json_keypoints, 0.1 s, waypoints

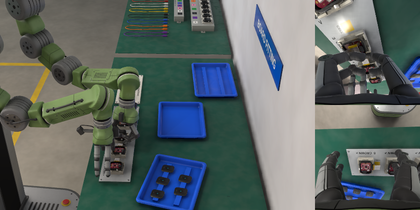R 457 -212 850, 1 -5 -100, -8 100 -5, 126, tips 18 -74 147, 18 74 147, -18 74 147, -18 -74 147. L 499 -74 826, -7 -21 -97, 96 -28 0, 0, tips 0 1 147, 18 -11 108, -18 -11 108, -18 12 108. Base. Camera 776 -1388 1883, -9 83 -55, 99 11 0
{"right": {"points": [456.0, -205.7, 969.9, 462.6, -284.7, 853.9, 450.7, -139.3, 846.2], "thumb": [18.4, -73.9, 146.6], "index": [18.4, 73.7, 146.7], "middle": [-18.4, 73.7, 146.6], "ring": [-18.4, -73.7, 146.7]}, "left": {"points": [506.6, -48.3, 943.1, 508.1, -76.9, 826.2, 488.9, -71.2, 826.2], "thumb": [0.2, 0.5, 146.7], "index": [18.4, -11.4, 108.2], "middle": [-18.4, -11.2, 108.2], "ring": [-18.4, 11.5, 108.1]}, "base": [0.0, 0.0, 0.000]}

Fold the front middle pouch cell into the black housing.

{"right": {"points": [456.0, -205.6, 966.2, 462.5, -284.3, 850.0, 451.2, -138.8, 842.7], "thumb": [18.4, -73.8, 146.7], "index": [18.4, 73.6, 146.7], "middle": [-18.4, 73.0, 146.7], "ring": [-18.4, -73.6, 146.7]}, "left": {"points": [499.0, -49.8, 942.2, 500.6, -78.3, 825.2, 481.3, -72.6, 825.3], "thumb": [0.2, 0.9, 146.9], "index": [18.4, -11.5, 108.4], "middle": [-18.4, -11.1, 107.9], "ring": [-18.4, 11.6, 108.1]}, "base": [0.3, 0.3, 0.000]}
